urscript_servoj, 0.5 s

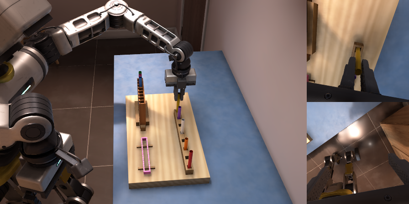R joints -16 135 37 101 -46 93 -146, 373 -279 1200, 0 0 -100, 0 -100 0, 110. L joints 106 55 -119 81 -78 76 -48, 497 371 943, 0 0 -100, 94 34 0, 11. Torso joints 423. Base. Camera 646 -572 1754, -19 72 -66, 97 26 0
servoj([-0.2834, 2.3497, 0.6407, 1.7714, -0.7973, 1.6171, -2.5545]) # right
rq_move(0) # right
servoj([1.8508, 0.9638, -2.0855, 1.4091, -1.3609, 1.3234, -0.8420]) # left
rq_move(229) # left
set_torso([0.423])
set_base([0.000, 0.000, 0.0000])

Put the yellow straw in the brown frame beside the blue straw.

servoj([1.9379, 0.9734, -2.0468, 1.4140, -1.3401, 1.4420, -0.8433]) # left
rq_move(231) # left
set_base([0.000, 0.000, 0.0004])
